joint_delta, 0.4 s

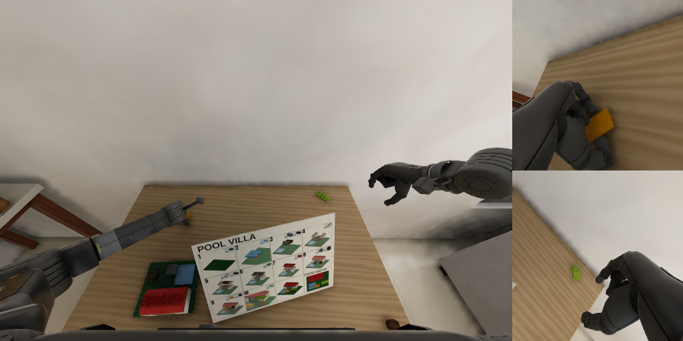R joints 9 107 -22 126 80 -35 26, 369 -370 311, 0 1 -100, 97 26 0, 32, tips 15 15 125, 15 79 126, 6 44 75, -10 40 66, -22 39 59. L joints 32 48 -67 88 12 -63 93, 454 333 0, -1 0 -100, -82 -57 0, 26, tips 16 -19 106, 17 -75 107, 6 -43 74, -10 -40 66, -22 -39 60. Torso joints 377. Base. Head 0 47. Camera 71 -1 729, 68 0 -73, 0 -100 0

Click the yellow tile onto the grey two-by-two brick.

R500500500500500500500499t500500500i500499500m500500500r500500500l500500499 L497495500491495505503501t500500500i499499501m500500501r500500500l501500500 B500500500
